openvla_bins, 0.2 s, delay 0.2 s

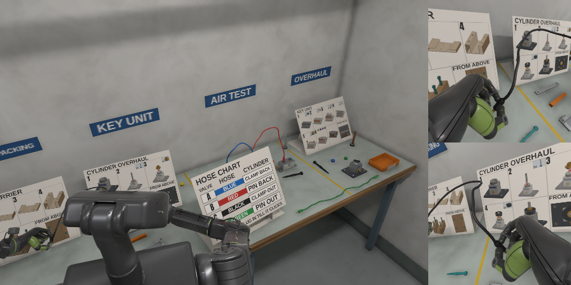R -376 347 1208, -74 65 13, -29 -49 82, 1, tips 18 35 106, 19 58 108, 6 45 63, -10 43 55, -22 42 50. L -655 408 1150, 69 49 52, 28 49 -83, 1, tips 19 -35 106, 19 -57 107, 7 -45 62, -10 -44 55, -23 -42 50. Base. Camera 1055, -5 -85 -52

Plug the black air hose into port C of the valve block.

143 101 123 129 153 145 0 128 128 128 128 128 127 128 128 128 128 128 128 128 128 128 156 102 127 128 130 127 0 128 128 128 128 128 128 128 128 128 128 128 128 128 128 128 128 128 128
